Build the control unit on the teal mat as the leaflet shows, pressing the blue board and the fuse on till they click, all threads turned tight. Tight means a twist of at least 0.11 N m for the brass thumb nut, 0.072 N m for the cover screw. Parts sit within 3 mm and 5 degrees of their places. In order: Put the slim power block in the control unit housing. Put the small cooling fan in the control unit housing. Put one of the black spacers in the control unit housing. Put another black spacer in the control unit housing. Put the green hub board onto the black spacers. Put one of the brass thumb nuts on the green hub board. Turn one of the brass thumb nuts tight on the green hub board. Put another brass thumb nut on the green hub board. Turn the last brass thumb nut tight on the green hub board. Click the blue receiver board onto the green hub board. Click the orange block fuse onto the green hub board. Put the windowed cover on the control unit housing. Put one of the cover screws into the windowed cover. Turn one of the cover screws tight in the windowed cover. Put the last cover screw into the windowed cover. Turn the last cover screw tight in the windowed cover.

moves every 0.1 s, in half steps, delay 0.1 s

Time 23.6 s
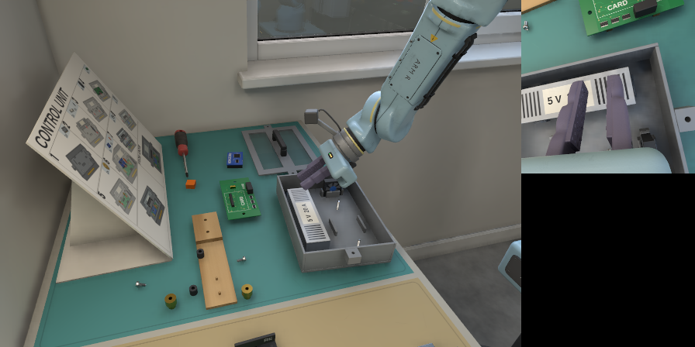C534 R518605396425566492489499599020e578502365

R408508435502506480500
R423506445502506483500
R441504458501506487500e487512494
R448504465499504489500e492512515
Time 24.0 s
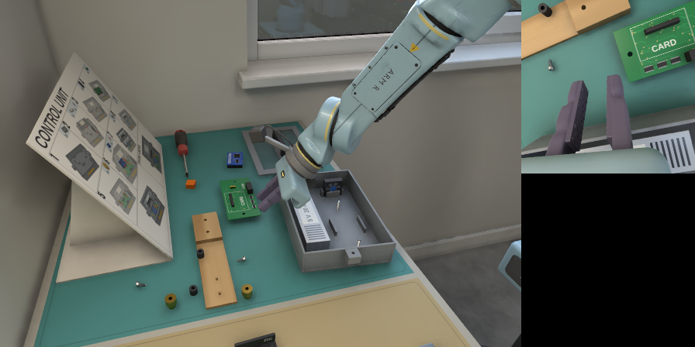C534 R500607384434575496494499600020e573505354

R449504468499504489500e488516508
R451504467501504490500e477524472
R454502464500504492500e469532435
R454506467498504490500e467540425
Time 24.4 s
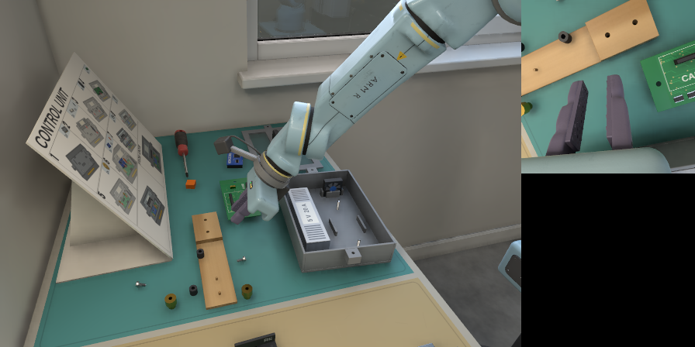C534 R487608375441581499497499600020e570509353

R450508466499504489500
R448514465499504489500
R455524466499504489500
R473536482
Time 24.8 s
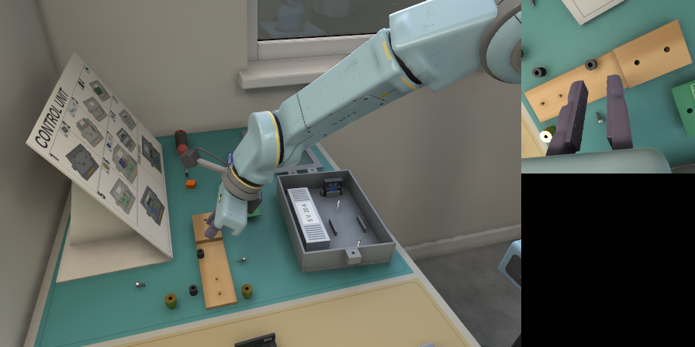C534 R476609367448585500500500600020e562519337

R490536494
R500518500
R500504500
hold
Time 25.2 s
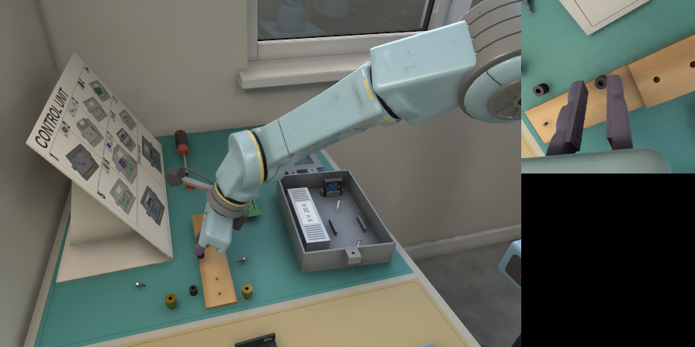C534 R473616365450587500501500600020e559526334

hold
R497510500
R496520499
R496524499
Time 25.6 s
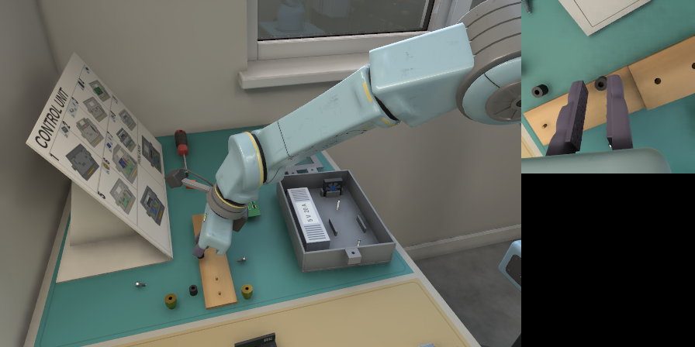C534 R472617365450587500501500600020e559527335

R499516499
R500510500
R500504500
hold
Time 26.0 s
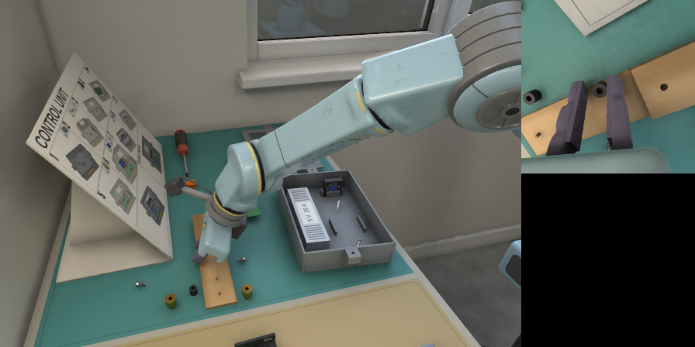C534 R472620365450587500501500600020e557529335

R500500500500500500490
R500500500
hold
hold
R500500500500500500497
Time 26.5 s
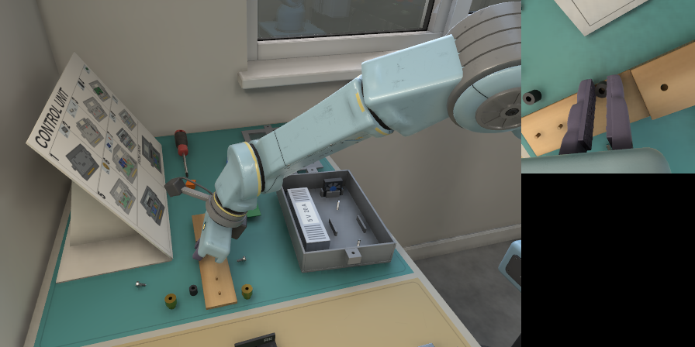C534 R472620365450587500501500600012e557529335

hold
hold
hold
R501476501
R506450502
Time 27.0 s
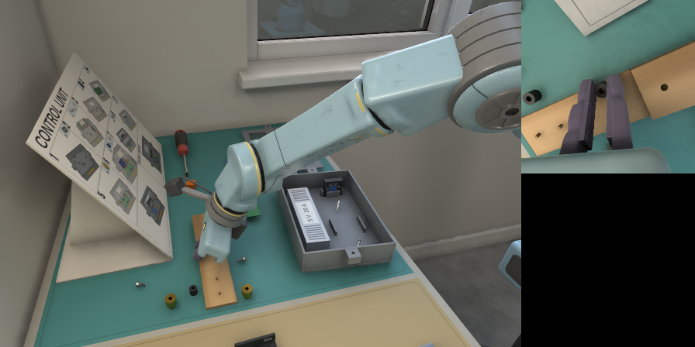C534 R472620365450587500501500600012e557529335

R523442510
R544452520
R570468536
R592484544
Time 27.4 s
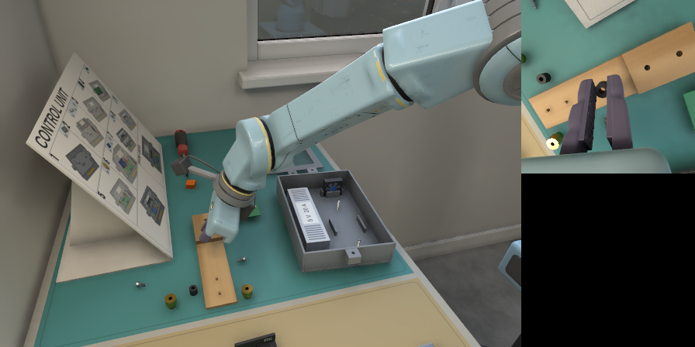C534 R477610367450587500501500600012e562520335

R602492548
R603492549
R603492549
R605494551
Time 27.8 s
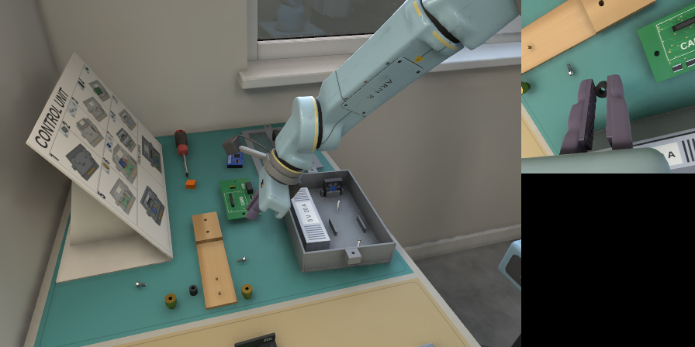C534 R498607377450586500501500600012e573505348

R605494551
R605494551
R603494549
R599496548
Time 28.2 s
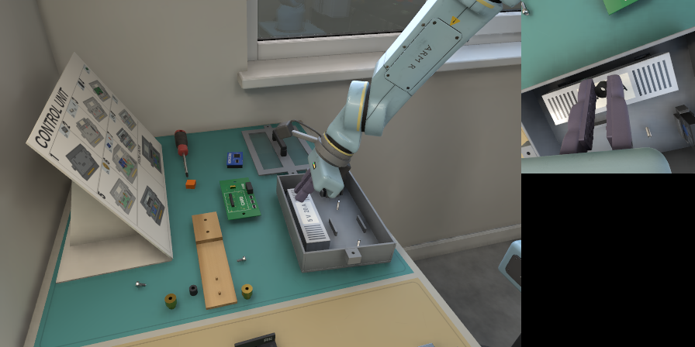C534 R518606386450587500501500600012e584495359

R577512537
R554528527
R528540514
R513542506
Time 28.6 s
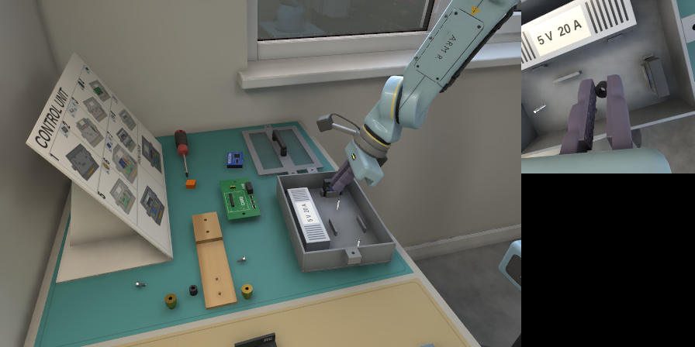C534 R538608396450587500501500600012e588492364

R501526501
R500508500
R500500500
hold
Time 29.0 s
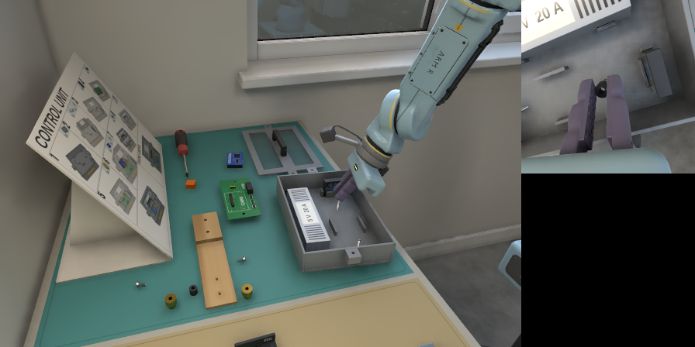C534 R540613397450587500501500600012e584496366

hold
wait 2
R499502499
R497502497
R499502499
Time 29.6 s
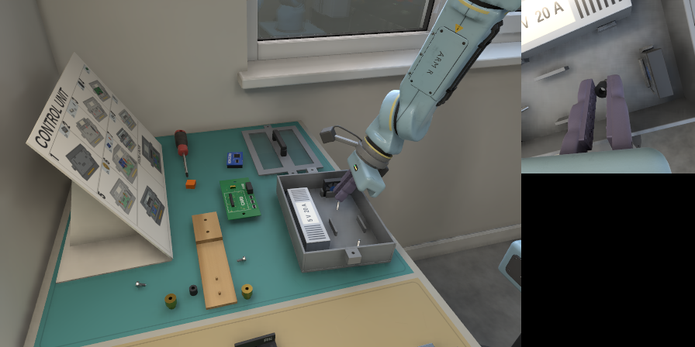C534 R540613396450587500501500600012e584496365

R500504500
R500508500
R500512500
R500512500
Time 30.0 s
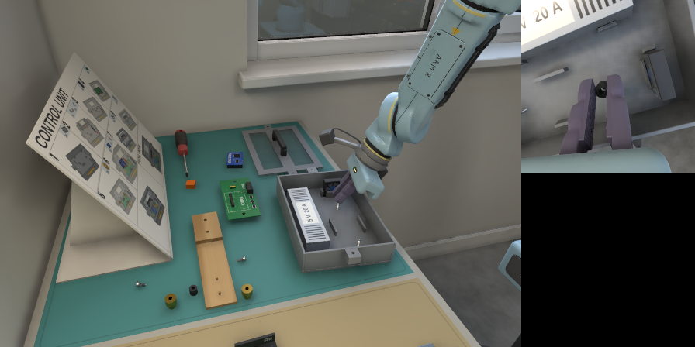C534 R540615396450587500501500600012e583497365

R500510500
R500510500
R500510500
R500510500
